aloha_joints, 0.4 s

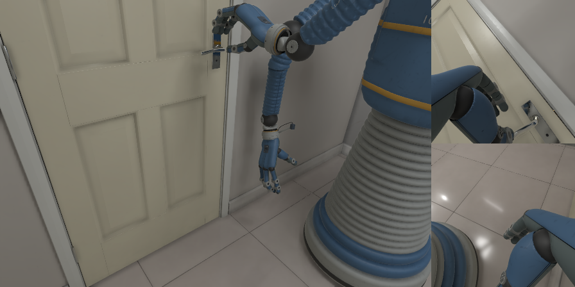R joints 60 10 -6 65 96 -32 -113, 335 -317 393, -57 21 -79, 80 33 -49, 154, tips 26 -17 196, 37 167 198, 7 168 200, -22 168 194. L joints 102 -10 38 76 -67 52 3, 676 -379 1079, 27 -81 -53, -11 52 -85, 42, tips 26 -41 198, 37 -109 200, 7 -109 199, -22 -110 194. Torso joints 341. Camera 1195 566 1265, -39 -77 -51, -90 44 3
[1.772, -0.172, 0.670, 1.328, -1.162, 0.904, 0.059, 0.28, 0.026, -0.041, 0.198, 0.037, -0.109, 0.200, 0.007, -0.109, 0.199, -0.022, -0.110, 0.194, 1.050, 0.179, -0.104, 1.128, 1.681, -0.562, -1.965, 1.00, 0.026, -0.017, 0.196, 0.037, 0.167, 0.198, 0.007, 0.168, 0.200, -0.022, 0.168, 0.194, 0.341]

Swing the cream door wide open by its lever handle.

[1.683, -0.252, 0.654, 1.170, -1.181, 0.883, 0.102, 0.28, 0.026, -0.040, 0.198, 0.037, -0.109, 0.199, 0.007, -0.109, 0.200, -0.022, -0.110, 0.194, 1.050, 0.179, -0.104, 1.127, 1.679, -0.563, -1.962, 1.00, 0.026, -0.017, 0.196, 0.037, 0.167, 0.199, 0.007, 0.168, 0.200, -0.022, 0.168, 0.194, 0.341]
